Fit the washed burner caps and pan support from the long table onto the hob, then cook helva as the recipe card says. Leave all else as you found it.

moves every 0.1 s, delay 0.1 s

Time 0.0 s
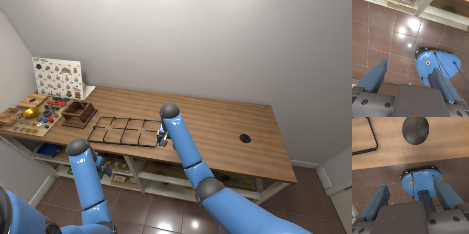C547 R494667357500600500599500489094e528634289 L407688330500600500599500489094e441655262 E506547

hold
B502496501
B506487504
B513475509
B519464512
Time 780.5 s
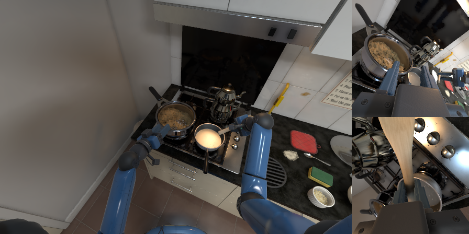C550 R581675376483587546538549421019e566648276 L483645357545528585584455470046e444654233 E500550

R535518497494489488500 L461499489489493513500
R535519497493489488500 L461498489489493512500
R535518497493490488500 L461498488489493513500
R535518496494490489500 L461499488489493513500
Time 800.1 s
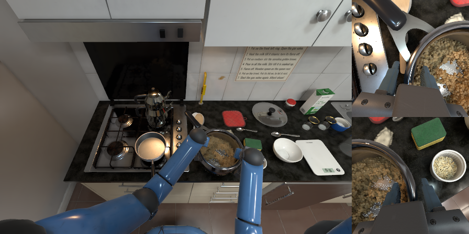C550 R586690343520586546592500461046e553655241 L534690365519588544592500461046e473644277 E500550

hold
hold
hold
hold
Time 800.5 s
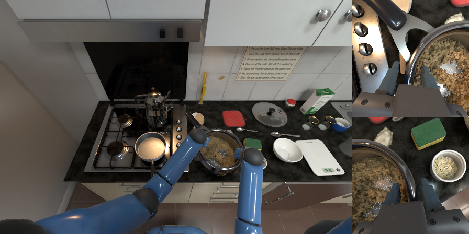C550 R586690343520586546592500461046e553655241 L534690365519588543592500461046e473644277 E500550

hold
hold
hold
hold
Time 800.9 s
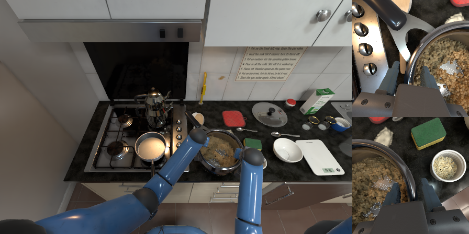C550 R586690343520586546592500461046e553655241 L534690365519588543592500461046e473644277 E500550

hold
hold
hold
hold
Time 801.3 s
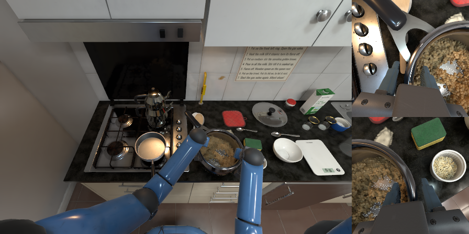C550 R586690343520586546592500461046e553655241 L534690365519588543592500461046e473644277 E500550

hold
hold
hold
hold
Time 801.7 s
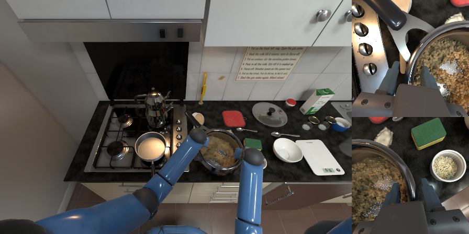C550 R586690343520586546592500461046e553655241 L534690365519588544592500461046e473644277 E500550

hold
hold
hold
hold
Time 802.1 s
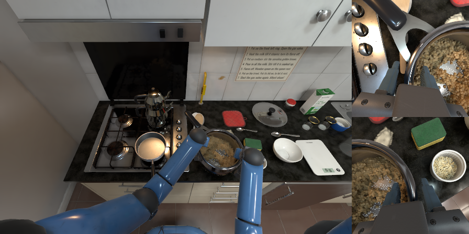C550 R586690343520586546592500461046e553655241 L534690365519588544592500461046e473644277 E500550

hold
hold
hold
hold
